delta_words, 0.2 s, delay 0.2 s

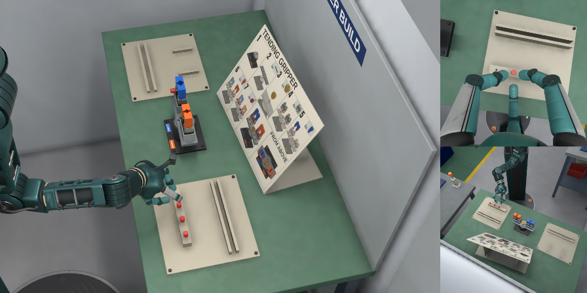R -99 1453 931, 51 85 16, -5 22 -97, 24, tips 0 -20 152, 17 10 152, -18 10 153. Base. Camera 1548, 2 80 60, 100 -2 0

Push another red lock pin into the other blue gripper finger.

R right 1 down 3 near 1 tipnear 1 tipleft 2i500500500m500500500 B500500500
